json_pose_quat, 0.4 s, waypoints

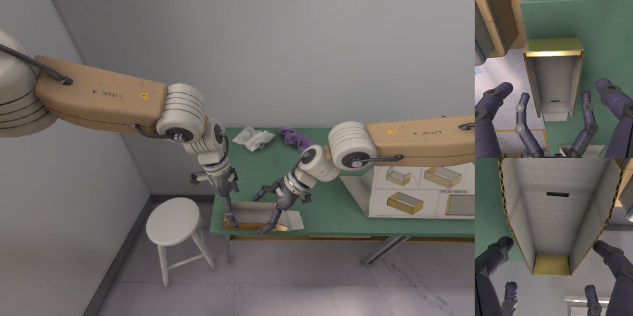R 404 -61 36, 1 52 -86, -100 0 -2, 97, tips 0 -58 147, 0 56 147. L 404 10 77, 0 -27 -96, 100 0 0, 102, tips 0 60 146, 0 -59 147. Base. Camera 122 1 466, 79 1 -61, 1 -100 0
{"right": {"position": [0.404, -0.061, 0.036], "rotation": [0.195, -0.684, 0.678, 0.184], "gripper": 0.097, "thumb": [0.000, -0.058, 0.147], "index": [0.000, 0.056, 0.147]}, "left": {"position": [0.404, 0.010, 0.077], "rotation": [0.098, 0.700, 0.700, -0.097], "gripper": 0.102, "thumb": [0.000, 0.060, 0.146], "index": [0.000, -0.059, 0.147]}, "base": [0.000, 0.000, 0.000]}

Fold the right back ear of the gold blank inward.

{"right": {"position": [0.401, -0.134, 0.055], "rotation": [0.212, -0.673, 0.676, 0.211], "gripper": 0.100, "thumb": [0.000, -0.059, 0.146], "index": [0.000, 0.058, 0.146]}, "left": {"position": [0.404, -0.037, 0.064], "rotation": [0.178, 0.685, 0.684, -0.179], "gripper": 0.104, "index": [0.000, -0.060, 0.147]}}
